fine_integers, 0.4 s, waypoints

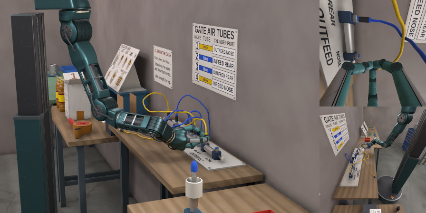R 602 -125 110, 92 39 -7, 23 -39 89, 5, tips 0 -6 147, 6 4 148, -16 9 152. Base. Camera 398 -2044 697, 1 97 -23, 100 -1 -1
60218,-12483,11023,14679,13732,17511,454,0,-565,14676,621,359,14783,-1635,944,15161,0,0,0

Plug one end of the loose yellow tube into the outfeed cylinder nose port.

61150,-11692,11461,14952,12326,18079,3299,0,1657,13006,-2433,-1415,11691,2611,-1482,11372,4,0,0
